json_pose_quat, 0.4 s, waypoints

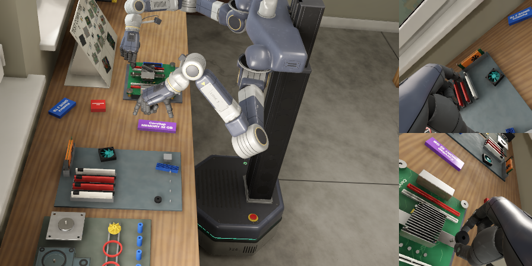R 525 -118 95, 0 0 -100, 7 100 0, 8, tips 15 30 124, 15 63 125, 6 45 63, -10 43 56, -22 42 51. L 432 396 251, 1 1 -100, -100 0 -1, 72, tips 15 13 123, 15 -106 123, 6 -43 74, -10 -40 66, -21 -39 59. Base. Camera 438 1655 1293, -10 -74 -66, -99 3 11
{"right": {"position": [0.525, -0.118, 0.095], "rotation": [0.001, -0.037, -0.999, -0.002], "gripper": 0.008, "thumb": [0.015, 0.030, 0.124], "index": [0.015, 0.063, 0.125], "middle": [0.006, 0.045, 0.063], "ring": [-0.010, 0.043, 0.056], "little": [-0.022, 0.042, 0.051]}, "left": {"position": [0.432, 0.396, 0.251], "rotation": [0.004, -0.708, 0.706, 0.000], "gripper": 0.072, "thumb": [0.015, 0.013, 0.123], "index": [0.015, -0.106, 0.123], "middle": [0.006, -0.043, 0.074], "ring": [-0.010, -0.040, 0.066], "little": [-0.021, -0.039, 0.059]}, "base": [0.000, 0.000, 0.000]}

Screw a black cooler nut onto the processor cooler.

{"right": {"position": [0.524, -0.117, 0.093], "gripper": 0.000, "thumb": [0.015, 0.042, 0.121], "index": [0.017, 0.052, 0.122], "ring": [-0.011, 0.042, 0.056], "little": [-0.021, 0.041, 0.051]}, "left": {"position": [0.431, 0.396, 0.251], "thumb": [0.015, 0.012, 0.123], "index": [0.015, -0.106, 0.124]}}
